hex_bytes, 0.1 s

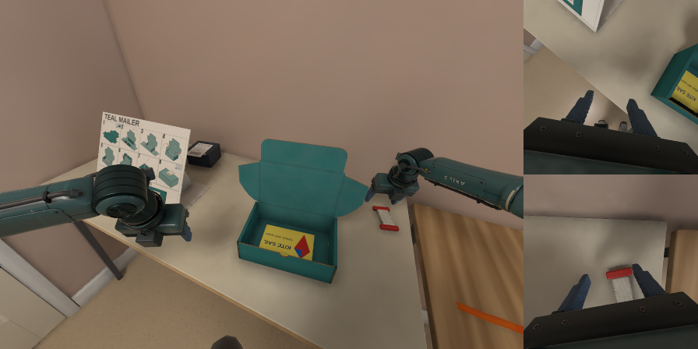R 407 478 525, 4 94 34, 99 1 -15, 75. L -204 387 301, -1 94 35, 100 0 4, 60. Base. Camera 527, 0 58 81, 100 0 0

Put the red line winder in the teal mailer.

77F82F7D280080080050D80080080080080080074C800800800
